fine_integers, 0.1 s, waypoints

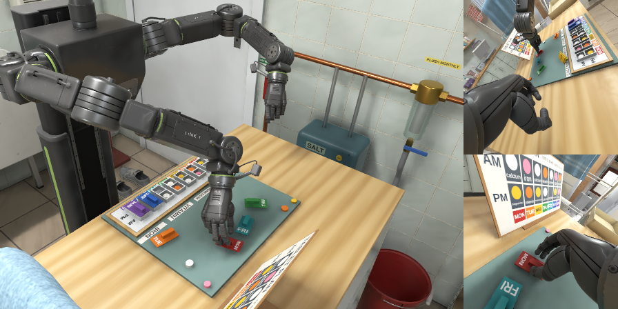R 614 -75 38, 25 6 -97, 27 -96 0, 22, tips 12 22 105, 19 57 106, 5 57 105, -8 34 56, -18 33 50. L 469 316 131, 0 0 -100, -50 87 0, 10, tips 15 -24 91, 15 -55 92, 5 -36 62, -8 -34 55, -18 -33 50. Base. Camera 967 -589 699, -47 68 -57, 80 60 5
61375,-7504,3843,-30565,-4177,-3995,2233,1212,2176,10461,1944,5661,10562,514,5678,10499,-848,3373,5560,-1766,3317,4999,46923,31577,13111,-8096,30313,-50,952,1484,-2364,9058,1470,-5535,9173,515,-3617,6197,-804,-3433,5539,-1834,-3252,4961,0,0,0

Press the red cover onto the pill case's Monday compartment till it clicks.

61326,-7480,3028,-30562,-4242,-3850,2204,1227,2182,10462,1941,5656,10563,512,5556,10452,-843,3380,5497,-1826,3321,4921,46928,31582,13122,-8095,30313,-47,1035,1492,-2314,9067,1520,-5470,9161,515,-3626,6163,-804,-3436,5494,-1805,-3234,4874,-6,0,0
